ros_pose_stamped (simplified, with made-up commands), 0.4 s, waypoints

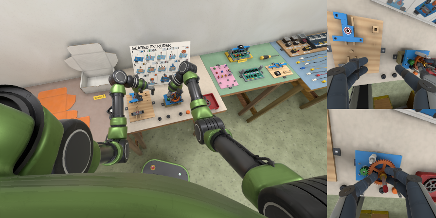R 586 50 88, 4 -3 -100, 63 -78 5, 16, tips 0 -17 146, 12 16 147, -12 16 147. L 524 222 128, 11 -22 -97, 44 -87 24, 60, tips 0 39 145, 12 -38 146, -12 -38 147. Base. Head 13 63. Camera 96 15 861, 44 10 -89, 22 -98 0
right_pose: {position: {x: 0.5860, y: 0.0502, z: 0.0875}, orientation: {x: 0.942, y: 0.334, z: 0.016, w: 0.022}}
right_gripper: {position: 0.0158}
right_thumb: {thumb_x: 0.0000, thumb_y: -0.0171, thumb_z: 0.1458}
right_index: {index_x: 0.0115, index_y: 0.0156, index_z: 0.1468}
right_middle: {middle_x: -0.0115, middle_y: 0.0159, middle_z: 0.1469}
left_pose: {position: {x: 0.5236, y: 0.2222, z: 0.1280}, orientation: {x: 0.966, y: 0.229, z: 0.027, w: 0.118}}
left_gripper: {position: 0.0605}
left_thumb: {thumb_x: 0.0000, thumb_y: 0.0394, thumb_z: 0.1451}
left_index: {index_x: 0.0115, index_y: -0.0382, index_z: 0.1465}
left_middle: {middle_x: -0.0115, middle_y: -0.0382, middle_z: 0.1466}
base: {forward: 0.0000, left: 0.0000, turn_left: 0.000}
head: {pan: 0.223, tilt: 1.104}

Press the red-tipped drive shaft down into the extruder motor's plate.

right_pose: {position: {x: 0.5899, y: 0.0456, z: 0.1419}, orientation: {x: 0.940, y: 0.332, z: -0.022, w: -0.072}}
right_thumb: {thumb_x: 0.0000, thumb_y: -0.0169, thumb_z: 0.1458}
right_index: {index_x: 0.0115, index_y: 0.0149, index_z: 0.1468}
right_middle: {middle_x: -0.0115, middle_y: 0.0157, middle_z: 0.1469}
left_pose: {position: {x: 0.5236, y: 0.2221, z: 0.1280}, orientation: {x: 0.966, y: 0.229, z: 0.027, w: 0.118}}
left_gripper: {position: 0.0607}
left_thumb: {thumb_x: 0.0000, thumb_y: 0.0396, thumb_z: 0.1451}
left_index: {index_x: 0.0115, index_y: -0.0383, index_z: 0.1464}
left_middle: {middle_x: -0.0115, middle_y: -0.0379, middle_z: 0.1466}
base: {forward: -0.0001, left: -0.0001, turn_left: 0.000}
